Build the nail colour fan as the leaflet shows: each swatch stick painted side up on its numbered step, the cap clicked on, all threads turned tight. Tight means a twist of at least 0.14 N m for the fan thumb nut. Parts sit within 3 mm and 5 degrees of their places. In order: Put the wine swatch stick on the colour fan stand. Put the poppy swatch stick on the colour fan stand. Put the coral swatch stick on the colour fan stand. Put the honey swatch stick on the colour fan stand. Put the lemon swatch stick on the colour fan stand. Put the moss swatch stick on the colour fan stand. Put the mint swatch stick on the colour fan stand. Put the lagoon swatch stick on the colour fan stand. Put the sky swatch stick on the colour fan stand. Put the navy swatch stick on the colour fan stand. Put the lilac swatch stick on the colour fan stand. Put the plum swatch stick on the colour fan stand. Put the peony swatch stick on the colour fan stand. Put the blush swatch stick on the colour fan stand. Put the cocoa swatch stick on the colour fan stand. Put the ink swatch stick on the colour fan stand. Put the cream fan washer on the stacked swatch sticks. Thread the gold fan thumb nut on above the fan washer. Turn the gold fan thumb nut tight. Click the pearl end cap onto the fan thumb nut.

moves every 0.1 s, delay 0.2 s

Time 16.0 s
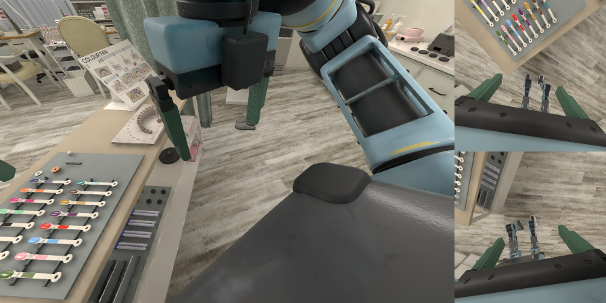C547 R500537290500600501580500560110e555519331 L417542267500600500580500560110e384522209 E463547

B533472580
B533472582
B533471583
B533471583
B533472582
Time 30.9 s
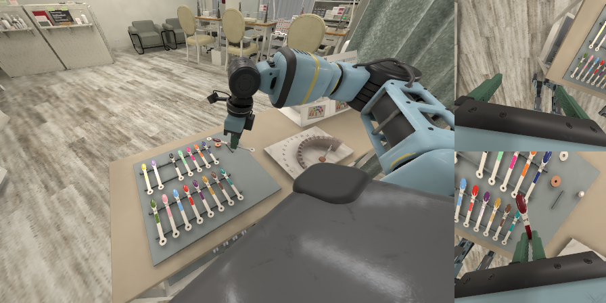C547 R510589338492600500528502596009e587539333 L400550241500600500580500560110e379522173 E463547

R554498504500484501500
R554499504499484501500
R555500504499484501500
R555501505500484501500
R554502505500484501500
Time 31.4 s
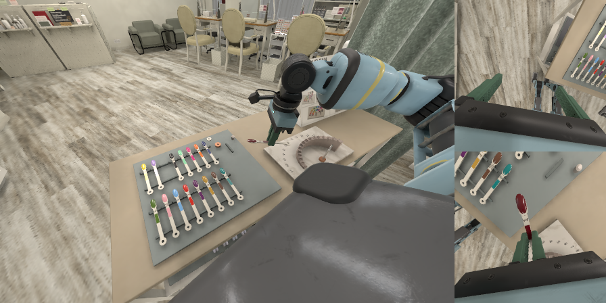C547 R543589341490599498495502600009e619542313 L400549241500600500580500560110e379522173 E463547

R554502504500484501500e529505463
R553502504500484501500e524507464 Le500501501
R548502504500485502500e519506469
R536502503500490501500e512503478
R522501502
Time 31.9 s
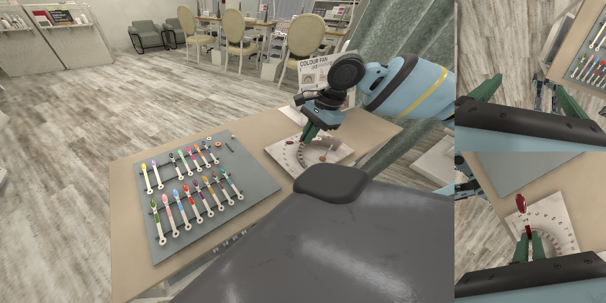C547 R572589343488599495467500594009e634544294 L400549241500600500580500560110e379522173 E463547

R509500501
hold
R500500500
hold
R501500500
R502502499
R505504497
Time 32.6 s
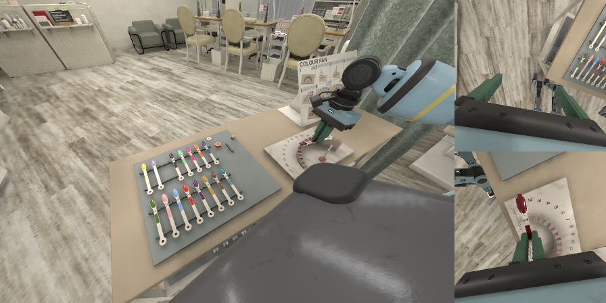C547 R578590343489599495463500593009e635545290 L400549241500600500580500561110e379522173 E463547

R509507495
R511509494
R508510495
R504509497500501500500
R501508499
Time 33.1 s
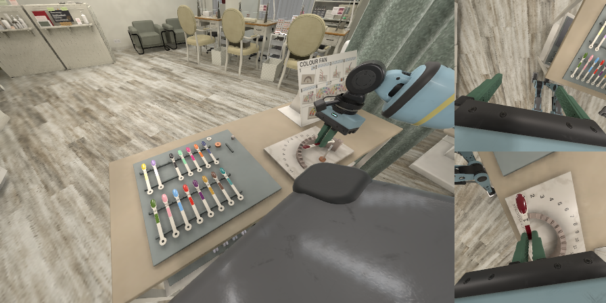C547 R582593341489599496464500593009e638545285 L400549241500600500580500560110e379522173 E463547

R500508500
R500508500
R500508500
hold
hold
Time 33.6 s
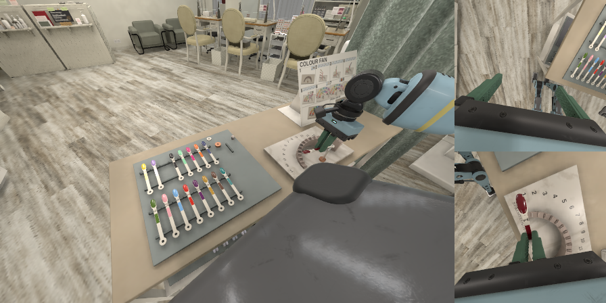C547 R582598341489599496464500593009e638545285 L400549241500600500580500560110e379522173 E463547

hold
R500502500
R500506501
R500511501e500503501
R500516500e501504499
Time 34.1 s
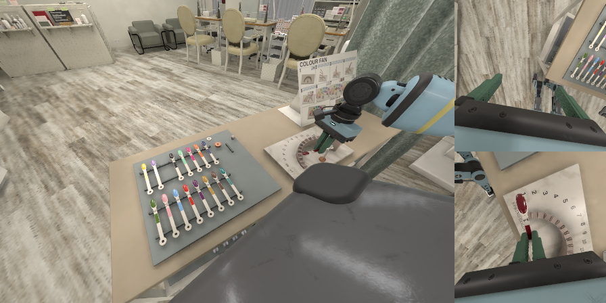C547 R582599341489599496464500593009e638545285 L400549241500600500580500560110e379522173 E463547

R500522500502500497500
R499526501503500494500
R499525501503500493500
R499522501503499493500
R499515500502499496500
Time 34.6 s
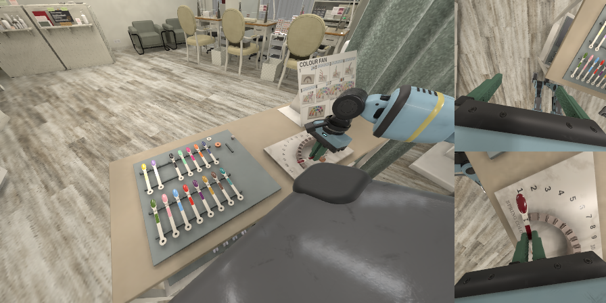C547 R582610341495600498465500594009e637545286 L400549242500600500580500560110e379522173 E463547

R499508500
R499503501
hold
hold
hold
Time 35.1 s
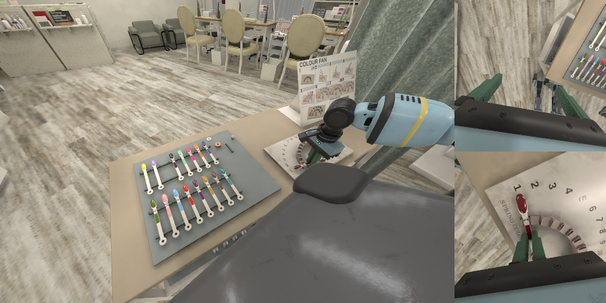C547 R582616341500600500464500593009e636544289 L400549241500600500580500561110e379522173 E463547

R500500500500500500500
hold
hold
hold
R500500501500500500515
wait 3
R500497499
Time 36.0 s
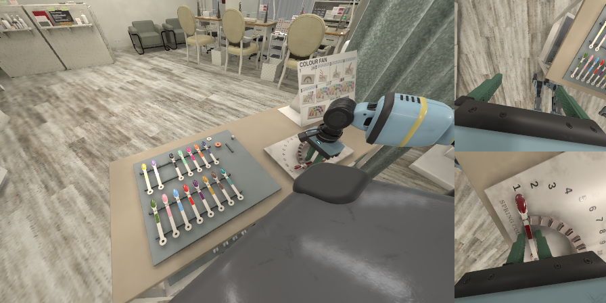C547 R582616341500600500464500593024e636544289 L400549241500600500580500560110e379522173 E463547

R499491500
R499481501
R500468501
R496459499500501500500
R486458495500504500500e499503504
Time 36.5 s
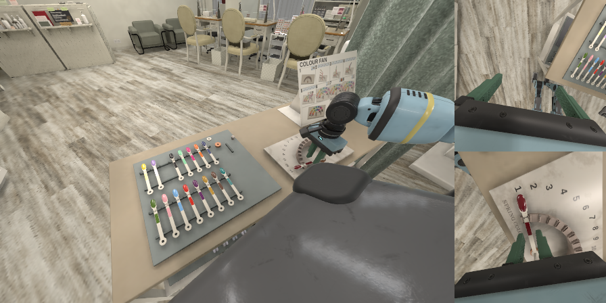C547 R582610341500600500465500594024e636544289 L400549241500600500580500560110e379522173 E463547

R474466490500508500500
R462483486500513500500
R454497483500516500500
R451502482500517500500
R451503481500518500500
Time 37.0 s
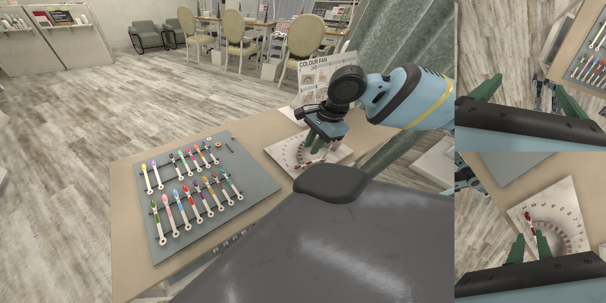C547 R569594336500600500479500598024e634544293 L400549242500600500580500560110e379522173 E463547

R451504481500519500500
R451504482500519500500
R451503482501518500500
R451503481501518500500e458497537
R451504481500519501500e452495534
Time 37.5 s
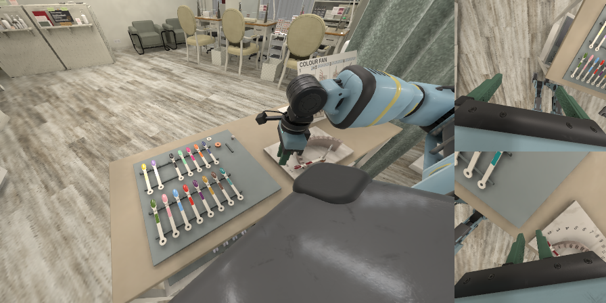C547 R539595325501600500516500599024e615543317 L400549241500600500580500560110e379522173 E463547

R451503482500519501500e450498531
R452503482500518500500e446500527
R451503482501518500500e442500523
R451504482501518501500e443500518
R451506481500518501500e441502513
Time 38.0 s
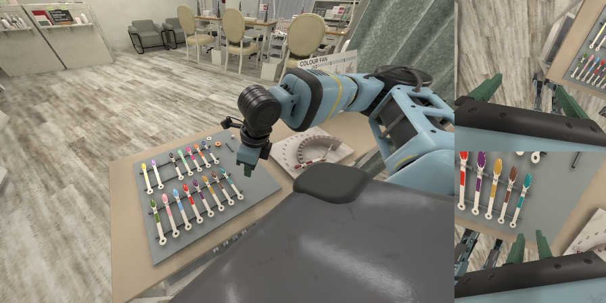C547 R512598315501600500549499587024e586543334 L400550242500600500580500560110e379522173 E463547

R451504482500518501500e444501509
R452505482500519501500
R453510481501519500500
R455515483501518501500
R461524485500516501500
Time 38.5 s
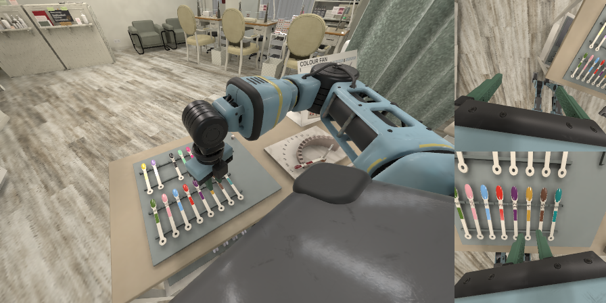C547 R488599306500600500573500568024e561542338 L400549241500600500580500561110e379522173 E463547

R472527489500513501500
R485523494500507501500e485510496
R496515499
R499507500
hold
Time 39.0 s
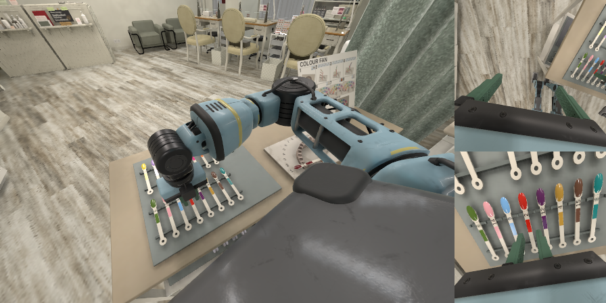C547 R473612300500600500587500550024e540549335 L400549242500600500580500560110e379522173 E463547

hold
R501505501500502500500
R501510502
R500511501500502500500
R500509500
R500507500
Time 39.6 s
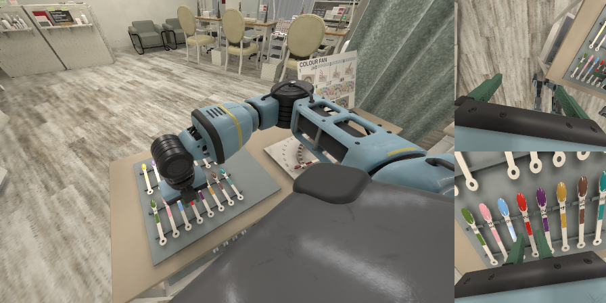C547 R473615300500600500587500548024e541552335 L400550241500600500580500560110e379522173 E463547

hold
R500501500
R500500500500500500476
hold
hold
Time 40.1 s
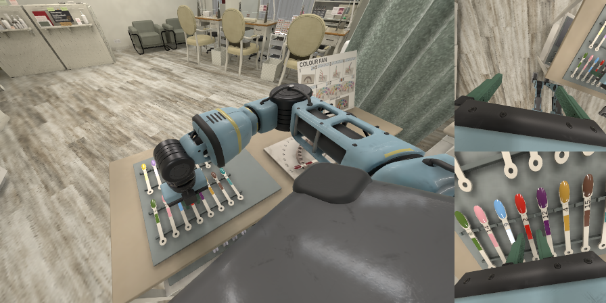C547 R473618300500600500588500548022e541553335 L400550241500600500580500561110e379522173 E463547

hold
hold
hold
R500494500
R501485501500499500500
R504472502501496500500
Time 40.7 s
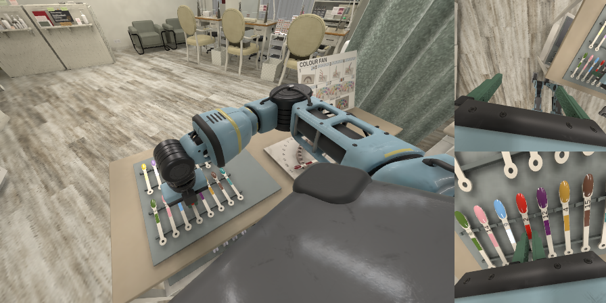C547 R473617300500600500588500548009e541552335 L400550241500600500580500561110e379522173 E463547

R510463505501492501500
R522463511500488501500
R533468515500486501500e540480506
R540476518500485501500e548485504
R544483520500484500500e554490501
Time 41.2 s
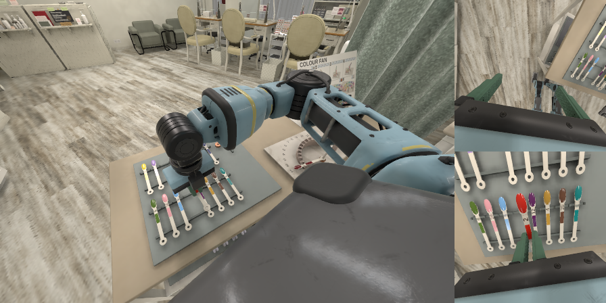C547 R480601304498600501580501560009e548545337 L400550242500600500580500561110e379522173 E463547

R546490521500484500500
R547492522500485501500
R548495521500485501500
R547495521500485501500
R547495521500485501500
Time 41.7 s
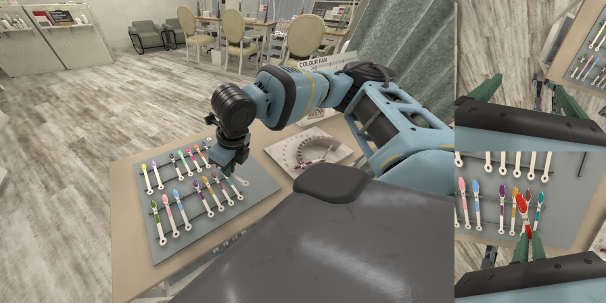C547 R507593316495600501557502582009e584541334 L400550242500600500580500560110e379522173 E463547

R547496521500484501500
R546497521501484501500
R547497521501484501500
R547498521500485501500
R547499522500485501500
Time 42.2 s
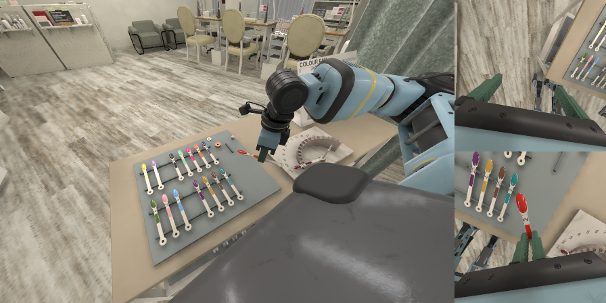C547 R530591326492600501533502594009e608542322 L400550242500600500580500560110e379522173 E463547

R547501521500484501500
R547502521501484501500e526503469
R547502521501484501500e523505470
R546502521500485501500e519503473
R544501521500485501500e514501478
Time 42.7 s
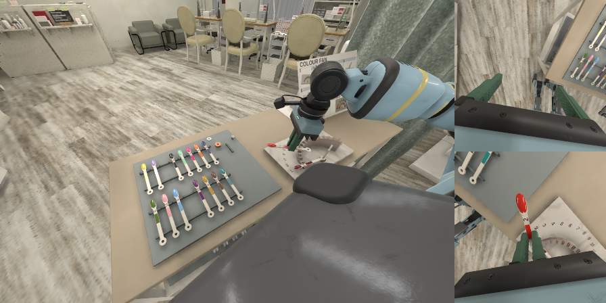C547 R556591338490599499505501600009e628542303 L400549241500600500580500561110e379521173 E463547

R540502518501487501500e510501482
R529502513501492501500e507503488
R518501508500496500500
R508500504
hold
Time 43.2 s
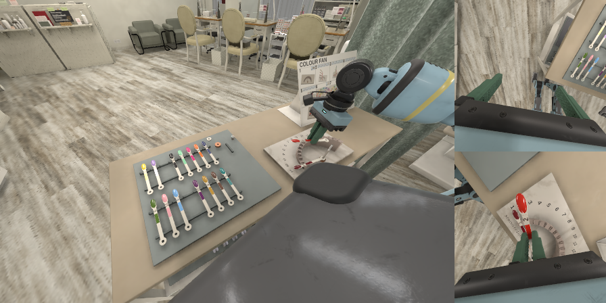C547 R576592347487599498484500599009e634544292 L400550242500600500580500560110e379522173 E463547

R500500500
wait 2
R502500498
R504501495
R507502491
R509503490
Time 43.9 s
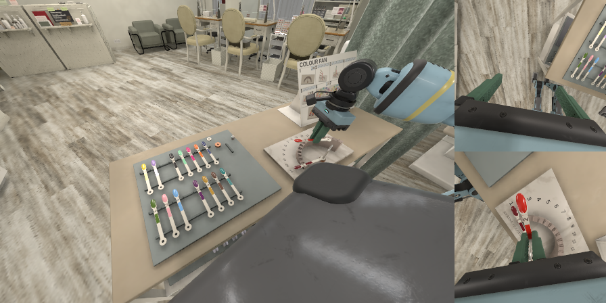C547 R579593347488599498483500599009e635544290 L400550242500600500580500561110e379522173 E463547

R507504493
R503506496
R501508499
R500508500
R500508500
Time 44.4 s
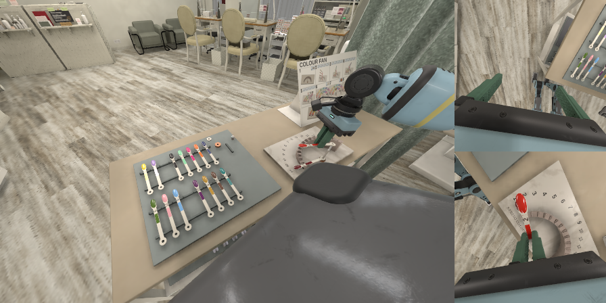C547 R581595344488599498483500599009e637544286 L400550242500600500580500560110e379522173 E463547

R500507500
R500504500
hold
hold
R500502500
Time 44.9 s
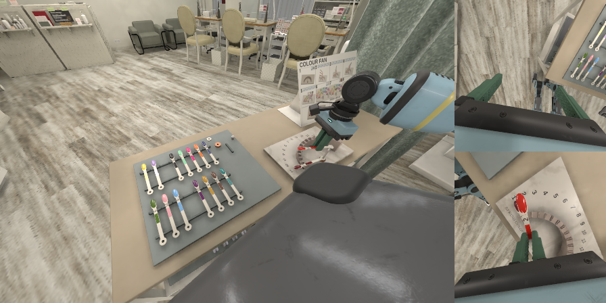C547 R581598344488599498483500599009e637544286 L400550242500600500580500560110e379522173 E463547

R500505500
R501510500
R500515500
R500521500501500497500
R500525500502500494500
R499525500502500492500e496501510
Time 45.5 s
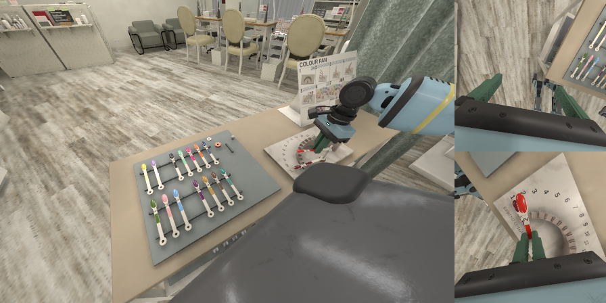C547 R582602344488599497483500599009e637544286 L400550242500600500580500560110e379522173 E463547

R499521500502500492500e495503511
R500514500
R500507500500500499500
R500503500
hold
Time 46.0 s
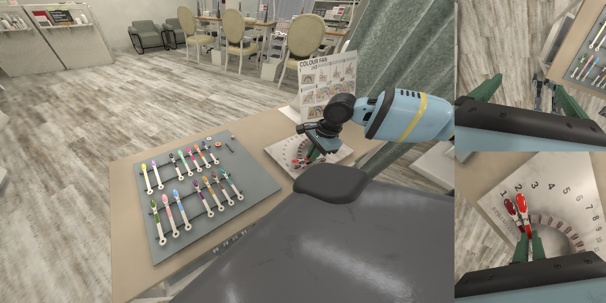C547 R582614343500600500483500599009e635544291 L400549241500600500580500561110e379522173 E463547

hold
hold
R500500500500500500515
hold
hold
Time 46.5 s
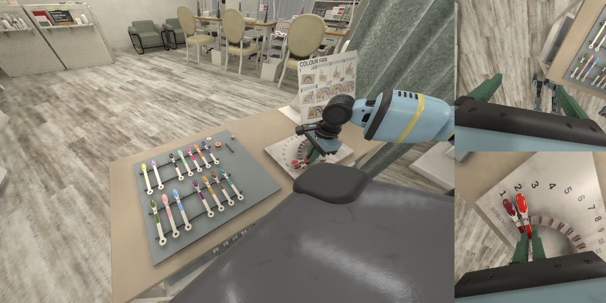C547 R581614344500600500483500599019e635544291 L400549241500600500580500560110e379522173 E463547

hold
R500496500
R500489500
R500478500
R500465500
R493459501500502500500
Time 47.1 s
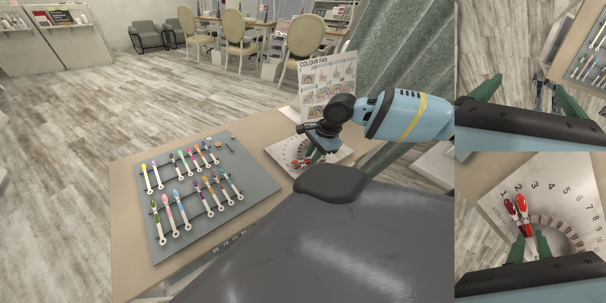C547 R581612344500600500483500599024e635544291 L400549241500600500580500560110e379522173 E463547

R480462501500505500500
R466473502500509499500
R454489503500514499500
R449500504500516500500
R448504504500517500500
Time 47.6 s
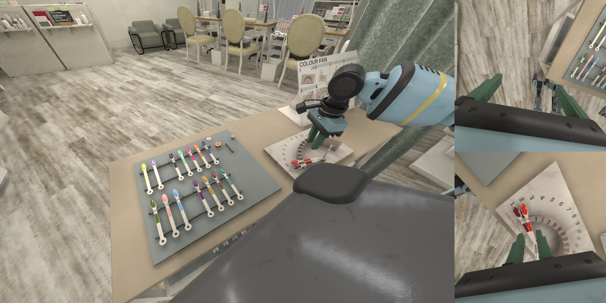C547 R571593344500600500493500600024e630543300 L400549241500600500580500561110e379522173 E463547

R448504503501518500500
R447503503501518500500e464500537
R447504503501518500500e462497534
R448504504501517500500
R448504503500517500500
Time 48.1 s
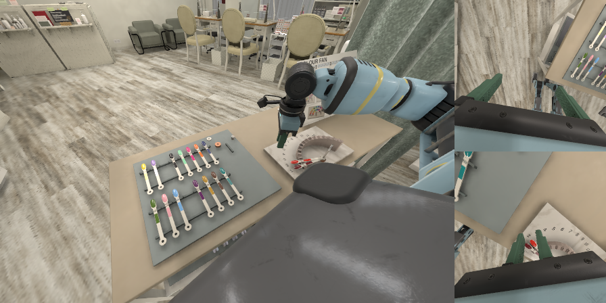C547 R542595346500600500526500597024e611543320 L400549241500600500580500561110e379522173 E463547

R448504503500518501500
R447504503501518501500
R448504503501517500500
R447504503501517500500e451499515
R447505503501518501500e449498512
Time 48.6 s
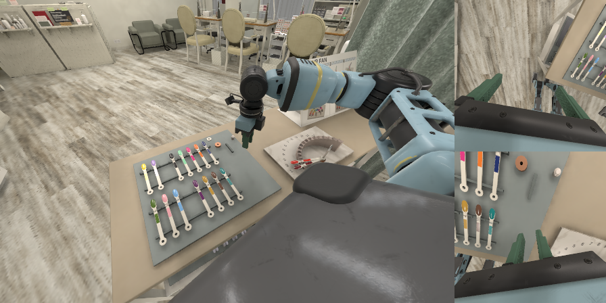C547 R513598348500600500556500583024e585544334 L400550242500600500580500560110e379522173 E463547

R448507503501518501500
R450511503501517500500
R454517503501516500500
R461525502500516501500
R473527502500512501500
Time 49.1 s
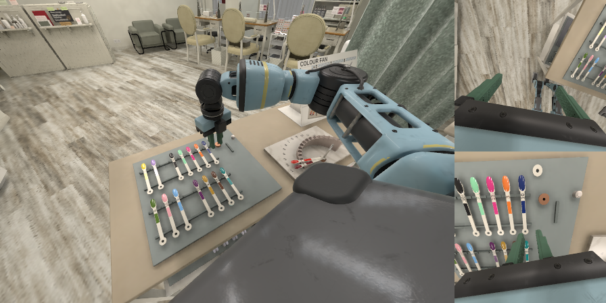C547 R485601350501600500580500560024e558545338 L400549241500600500580500561110e379522173 E463547

R487522501
R497514500
R500506500
hold
hold
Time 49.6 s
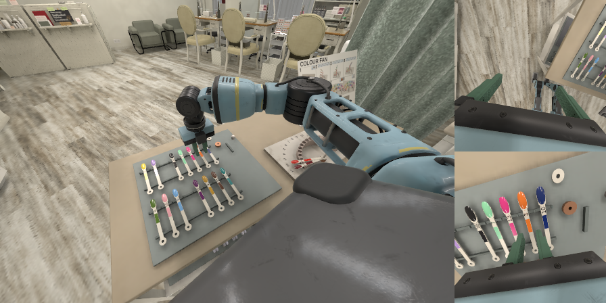C547 R475612350500600499587500548024e550550337 L400549241500600500580500560110e379522173 E463547

R500505502
R500510503e499502499
R500512502e499502499
R500510501
R500507500
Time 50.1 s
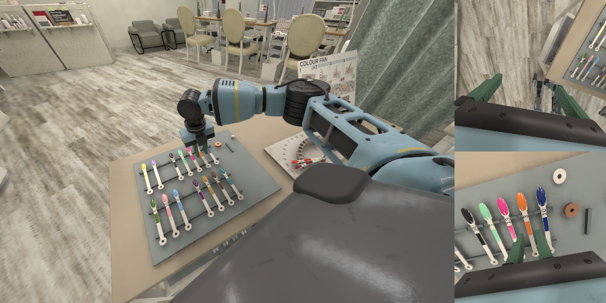C547 R475615351500600500587500549024e550551337 L400549242500600500580500560110e379522173 E463547

R499503501
hold
hold
R500500500500500500476
hold
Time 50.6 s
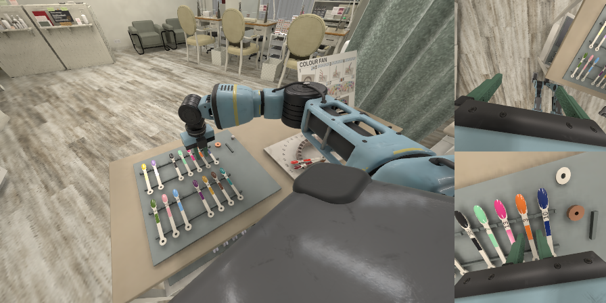C547 R475618351500600500587500549024e549552337 L400550241500600500580500560110e379522173 E463547

hold
hold
hold
hold
R500493500
R501485500
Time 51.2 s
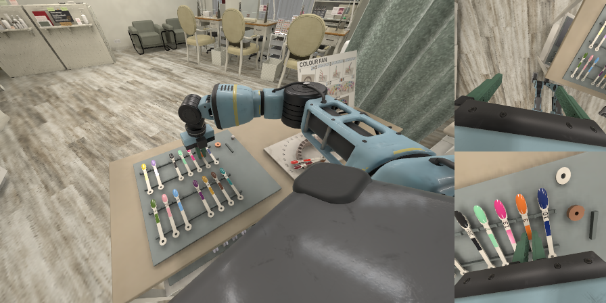C547 R475618351500600500587500549009e549552337 L400550242500600500580500561110e379522173 E463547

R505472500501497500500
R512463500501493500500
R524461500500489501500
R536467500500486501500e539483502
R544476501500486501500e546486499
